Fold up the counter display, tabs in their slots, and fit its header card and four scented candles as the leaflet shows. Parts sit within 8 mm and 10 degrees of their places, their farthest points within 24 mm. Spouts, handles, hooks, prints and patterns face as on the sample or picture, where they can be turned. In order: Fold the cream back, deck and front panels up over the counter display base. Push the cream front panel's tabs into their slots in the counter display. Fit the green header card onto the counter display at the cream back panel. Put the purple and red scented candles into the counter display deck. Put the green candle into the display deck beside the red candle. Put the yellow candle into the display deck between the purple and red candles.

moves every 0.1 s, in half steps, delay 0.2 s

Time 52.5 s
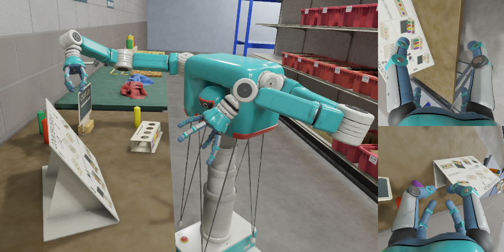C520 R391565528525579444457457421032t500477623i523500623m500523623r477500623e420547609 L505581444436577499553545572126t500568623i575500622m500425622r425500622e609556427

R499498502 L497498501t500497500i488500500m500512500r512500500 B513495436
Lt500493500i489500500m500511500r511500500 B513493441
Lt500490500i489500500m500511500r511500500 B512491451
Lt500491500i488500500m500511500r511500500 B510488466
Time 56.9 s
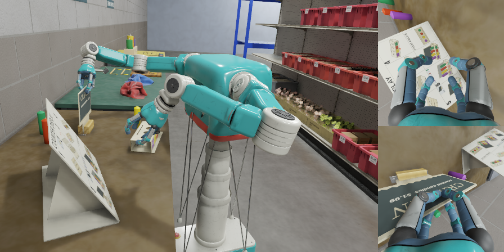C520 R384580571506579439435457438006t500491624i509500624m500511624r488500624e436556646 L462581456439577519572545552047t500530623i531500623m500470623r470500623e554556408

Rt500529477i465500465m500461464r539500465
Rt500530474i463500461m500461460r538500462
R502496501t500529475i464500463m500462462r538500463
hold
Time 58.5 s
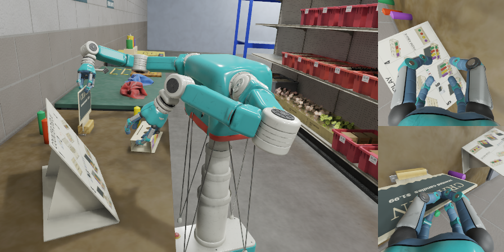C520 R384579571505579439435456438000t500494623i507500622m500508623r492500622e436556646 L462581456439577519573545552047t500530623i531500623m500470623r470500623e554556408

R507434500
R525444494500502500500
R546456485500504500500e508482521
R572474477500504500500e515492534
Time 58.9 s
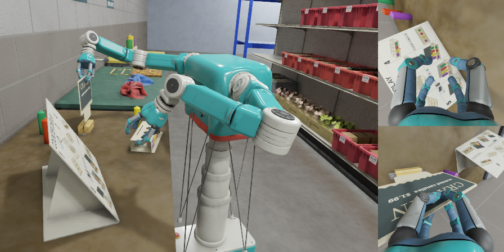C520 R385566570505579439435457438000t500494623i507500622m500508623r492500622e435550645 L462581456439577519572545552047t500530623i531500623m500470623r470500623e554556408

R589486472500506500500e517502538
R596494468498506499500e516502535
R596494468498506499500
R598494468500506500500
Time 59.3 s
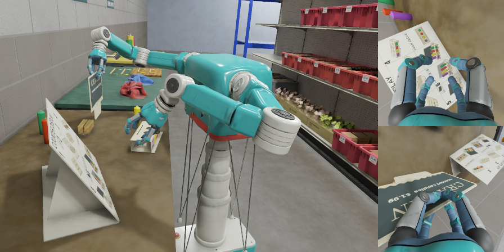C520 R401561565502579439432456441000t500494623i507500622m500508623r492500622e438548651 L462581456439577519572545552047t500530623i531500623m500470623r470500623e554556408

R598492468500506500500
R598494468501506498500
R597494469499506497500
R596494468498506499500
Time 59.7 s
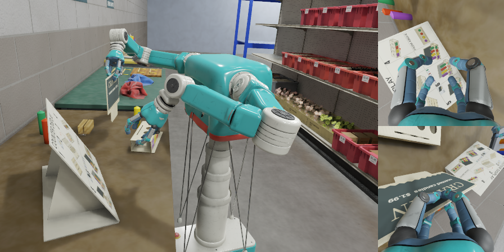C520 R422561558499579438429456445000t500494623i507500622m500508623r492500622e440547655 L462581456439577519573545552047t500530623i531500623m500470623r470500623e554556408

R593494469500506500500i464500462r537500464
R585500471500506500500
R570508476500506500500
R549516485
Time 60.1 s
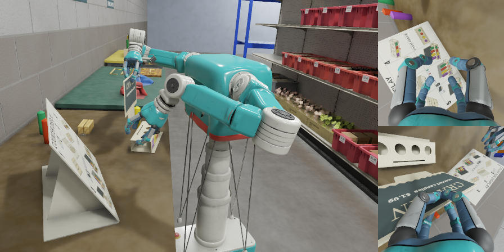C520 R442560551496579439427456448000t500494623i507500622m500508623r492500622e438544652 L462581456439577519572545552047t500530623i531500623m500470623r470500623e554556408

R528522491
R514516497499500497500
hold
hold
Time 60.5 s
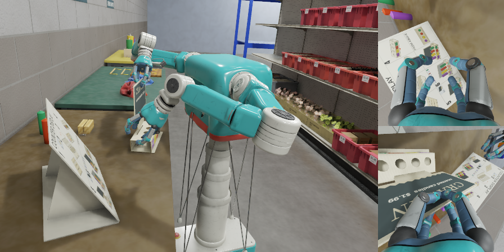C520 R451564548495579439426456450000t500494623i507500622m500508623r492500622e436543647 L462581456439577519572545552047t500530623i531500623m500470623r470500623e554556408

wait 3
R499498502
hold
R500498500
hold
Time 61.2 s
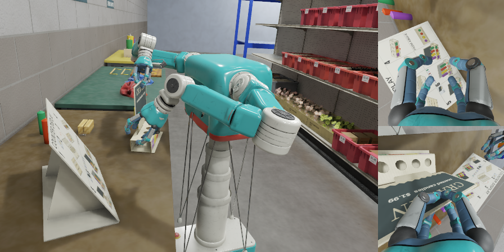C520 R451565548496579438425457450000t500494623i507500622m500508623r492500622e436544648 L462581456439577519572545552047t500530623i531500623m500470623r470500623e554556408

hold
R501506498500500504500
R501516498500502507500
R501518498500502504500
R503514499499500502500
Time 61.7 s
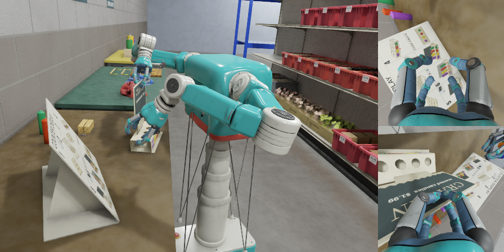C520 R451565548495579438426456450000t500494623i507500622m500508623r492500622e436545647 L462581456439577519572545552047t500530623i531500623m500470623r470500623e554556408

R502514501
R502512501
R502508501
hold
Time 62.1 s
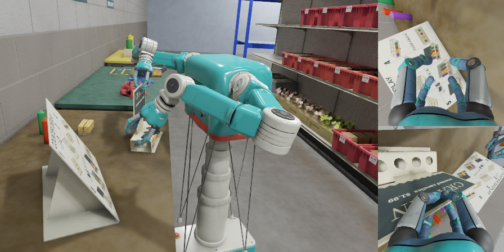C520 R451569547493578438426454450000t500494623i507500622m500508623r492500622e436547648 L462581456439577519572545552047t500530623i531500623m500470623r470500623e554556408

hold
hold
R497516501501500498500
R496534500500500496500t500528476i463499461r536499465
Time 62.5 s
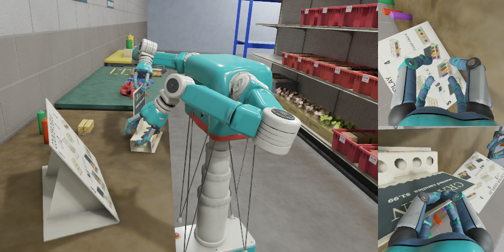C520 R451571547493578438426454450000t500494623i507500622m500508623r492500622e436547648 L462581456439577519572545552047t500530623i531500623m500470623r470500623e554556408

R495540501499500495500
R495536501500500496500
R497528501
R500522500501500498500
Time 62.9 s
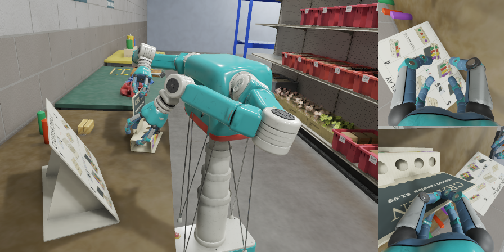C520 R450576547495578438425456451000t500494623i507500622m500508623r492500622e437552649 L462581456439577519572545552047t500530623i531500623m500470623r470500623e554556408

R500516500
R500514500
hold
R502504501
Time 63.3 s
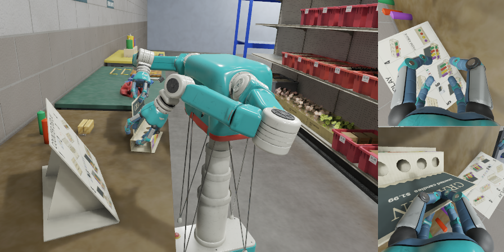C520 R450581547496578438425457450000t500494623i507500622m500508623r492500622e437555650 L462581456439577519572545552047t500530623i531500623m500470623r470500623e554556408

hold
hold
R500498500500500500500
hold
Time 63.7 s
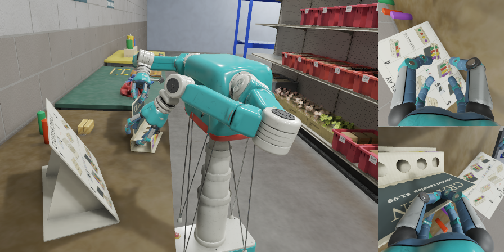C520 R450582547496578438425457450000t500494623i507500622m500508623r492500622e437555650 L462581456439577519572545552047t500530623i531500623m500470623r470500623e554556408

hold
hold
hold
hold
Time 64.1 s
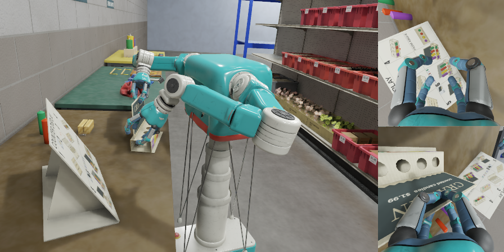C520 R450582547496578438425457450000t500494623i507500622m500508623r492500622e437555650 L462581456439577519572545552047t500530623i531500623m500470623r470500623e554556408

hold
hold
Rt500527476i464500461
Rt500515489i478500483m500477484r521500485
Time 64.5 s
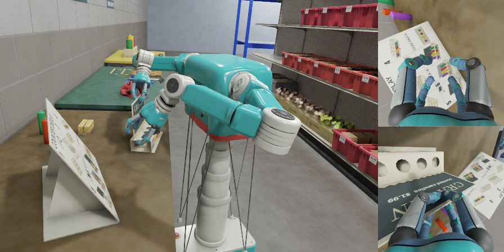C520 R450582547496578438425457450000t500494623i507500622m500508623r492500622e437555650 L462581456439577519572545552047t500530623i531500623m500470623r470500623e554556408

R502502501t500499500i501500500m500499500r499500500
R502504501t500497500i503500500m500501500r498500500
Rt500496500i504500500m500503500r497500500
Rt500496500i504500500m500503499r497500500
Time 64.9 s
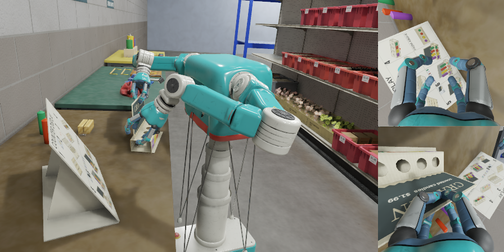C520 R450582547496578438425457451001t500493623i507500622m500508623r491500622e437555650 L462581456439577519572545552047t500530623i531500623m500470623r470500623e554556408

Rt500491500i509500500m500508499r492500500
Rt500481500i519500500m500517499r481500500
Rt500480500i518500501m500518500r481500501
Rt500487500i513500501m500513501r487500501
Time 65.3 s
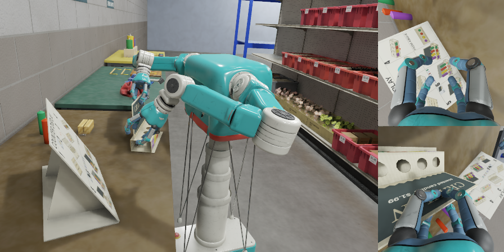C520 R450583547496578438425457450010t500488623i512500622m500512623r488500622e438556650 L462581456439577519572545552047t500530623i531500623m500470623r470500623e554556408

Rr495500501
Rt500501500i502500500r499500500
Rt500501500
hold
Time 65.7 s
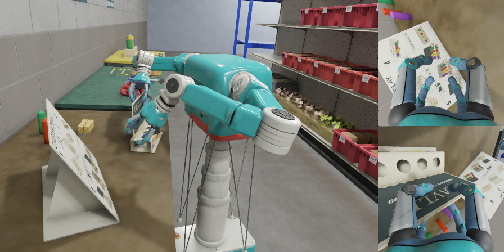C520 R450583547496578438425457450044t500470623i528500623m500528623r471500623e438556650 L462581456439577519572545552047t500530623i531500623m500470623r470500623e554556408

hold
R502496501
hold
R502484501
